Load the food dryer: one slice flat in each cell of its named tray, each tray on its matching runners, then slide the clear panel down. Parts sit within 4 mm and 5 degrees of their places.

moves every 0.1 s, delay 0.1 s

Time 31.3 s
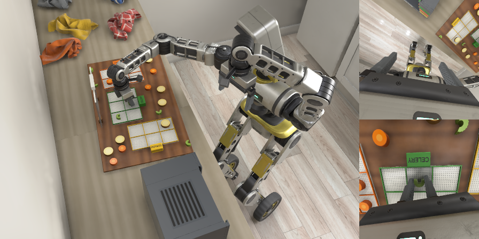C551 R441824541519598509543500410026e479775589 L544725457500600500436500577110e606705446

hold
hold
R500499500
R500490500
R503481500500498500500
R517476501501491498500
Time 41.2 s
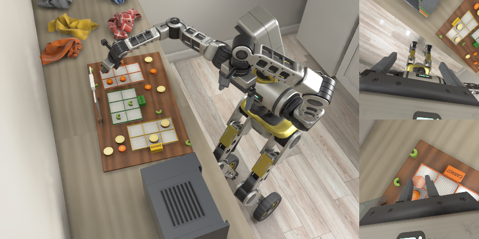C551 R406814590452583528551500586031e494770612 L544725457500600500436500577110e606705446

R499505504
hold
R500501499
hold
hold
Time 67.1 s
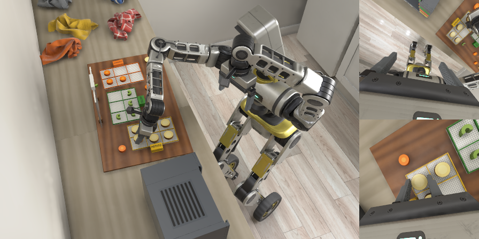C551 R452819485459591500501500600041e476755555 L544725457500600500436500577110e606705446

R500508500500500500506
R500503500
hold
hold
R500498500
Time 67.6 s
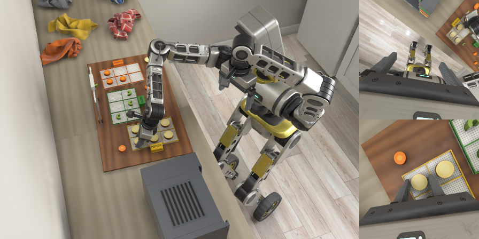C551 R452824485460591501501500600047e476756555 L544725457500600500436500577110e606705446

R499486500
R494475497500500500493
R476477488
R460486479
R461500479
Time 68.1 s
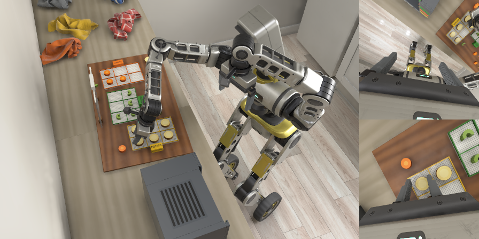C551 R447816483459591500501500600040e476754553 L544725457500600500436500577110e606705446

R472509485
R486510493
R496506498
hold
R500501500
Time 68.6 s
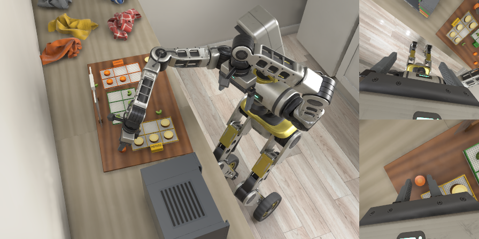C551 R435818476460592501501500600040e477758544 L544725457500600500436500577110e606705446

hold
hold
R500511500e500501498
R500521500
R500518499
R500510499500500500488
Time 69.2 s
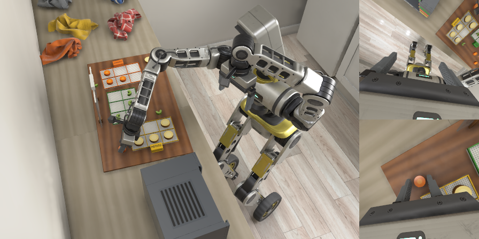C551 R435823476460591501501500600040e477760544 L544725457500600500436500577110e606705446

hold
R501501500
hold
R501499500
R500490501
R499479504
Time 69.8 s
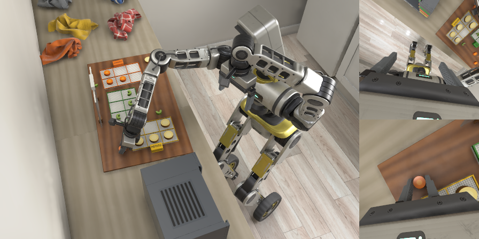C551 R435825476460591501501500600031e477761543 L544725457500600500436500577110e606705446

R498473519
R496475538
R493485552e497490551
R492496558e500496555
R493500560e504502558
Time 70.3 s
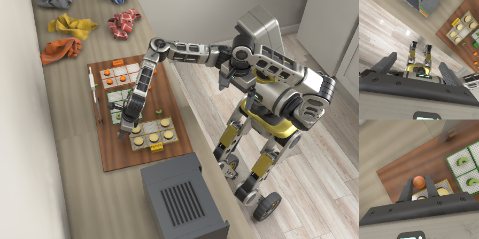C551 R434814487459591500501500600031e476755559 L544725457500600500436500577110e606705446

R493500561e507506555
R493500561e511509554
R493501561e515512552
R493500561e519513550
R493500561
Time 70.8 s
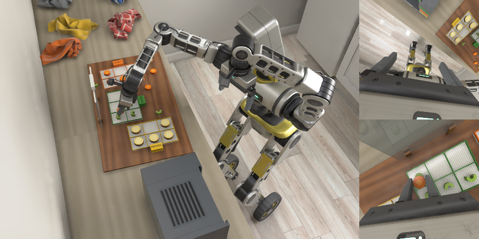C551 R429814524460591500501500600031e481759590 L544725457500600500436500577110e606705446

R492500561
R492500561
R493500560
R493500560
R493500561
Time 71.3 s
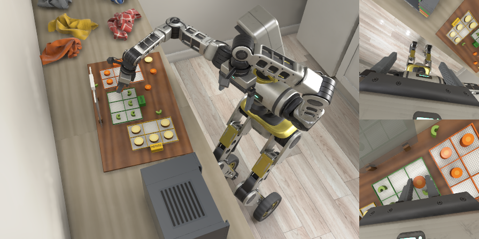C551 R426814558460592500501500600031e495770612 L544725457500600500436500577110e606705446

R492500561
R492500561
R493501558e519515512
R495505543e512512507
R497508526e508508504
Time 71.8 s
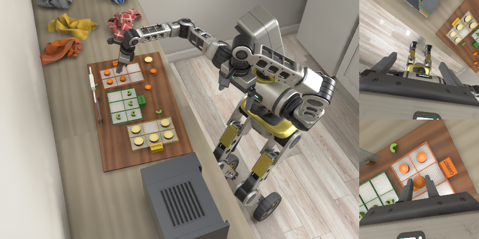C551 R422814591460592500501500600031e507779623 L544725457500600500436500577110e606705446

R499508512
R499505504
R500503500
hold
hold
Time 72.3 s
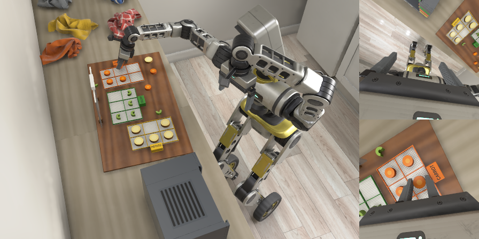C551 R421817598460591501501500600031e509781624 L544725457500600500436500577110e606705446

R500500500
R500502500
R500511499
R500519498
R500516499
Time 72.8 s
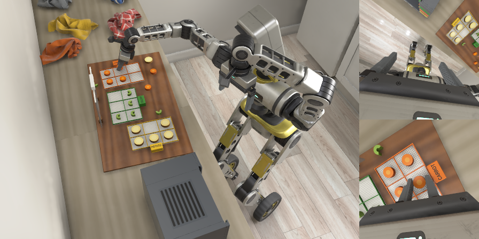C551 R421821598460592501501500600031e510781624 L544725457500600500436500577110e606705446

R500508499500500500510
R500503500500500500506
hold
hold
R500498500
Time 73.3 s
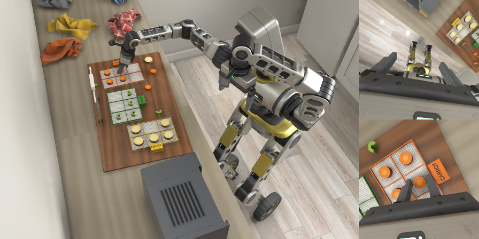C551 R421824598460592501501500600037e510781624 L544725457500600500436500577110e606705446

R500490500
R498481497500499501500
R486476488500498505500
R472476478500496509500
R462486469500494512500
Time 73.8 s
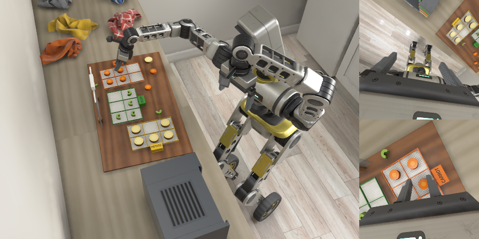C551 R419817596457590500500500600037e508780623 L544725457500600500436500577110e606705446

R457497464499493514500
R455502462498493515500
R457503464498493514500
R469506473499495510500
R482509484
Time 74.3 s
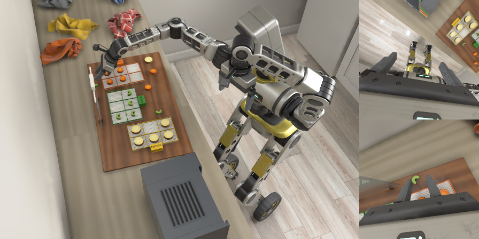C551 R394815576435576491487500599037e495771613 L544725457500600500436500577110e606705446

R492509494
R497506499
hold
R500501500
hold
hold
